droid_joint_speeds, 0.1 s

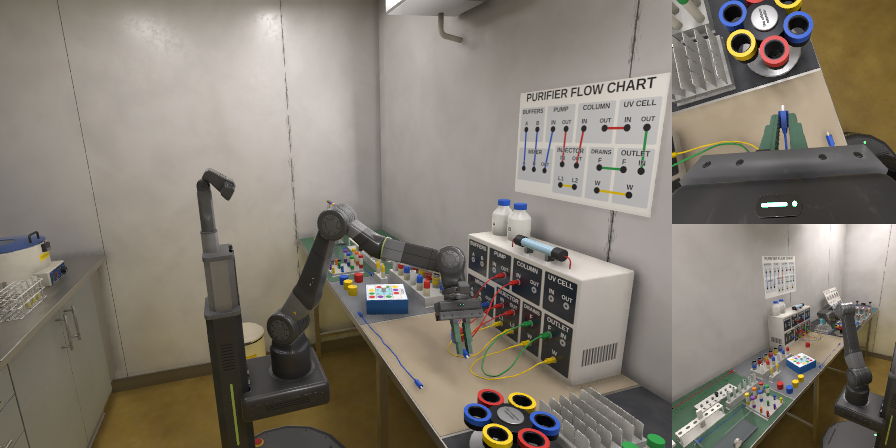R joints 40 35 64 -28 68 70, 427 -515 133, -11 -48 -87, -97 22 0, 13. Torso joints 306. Base. Camera -112 -1289 683, 26 94 -23, 96 -28 -4

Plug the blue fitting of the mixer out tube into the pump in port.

[-0.19, -0.25, 0.06, 0.17, -0.09, -0.65, 1.00, 0.000, 0.000, 0.000, 0.00]
